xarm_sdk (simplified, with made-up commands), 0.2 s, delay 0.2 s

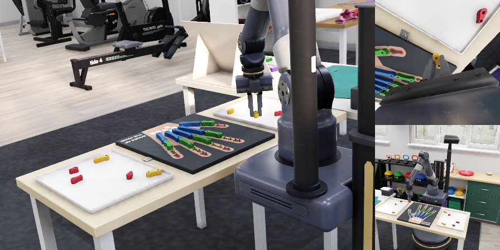R 389 -156 865, 0 -1 -100, -67 -74 1, 14. Base. Camera -728 968 1375, 75 -57 -32, -63 -77 -10
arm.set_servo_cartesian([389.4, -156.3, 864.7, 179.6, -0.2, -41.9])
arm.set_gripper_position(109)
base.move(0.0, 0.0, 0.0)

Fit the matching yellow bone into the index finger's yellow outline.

arm.set_servo_cartesian([388.2, -60.0, 860.0, 180.1, -0.2, -2.8])
arm.set_gripper_position(3)
base.move(0.2, -0.2, 0.0)
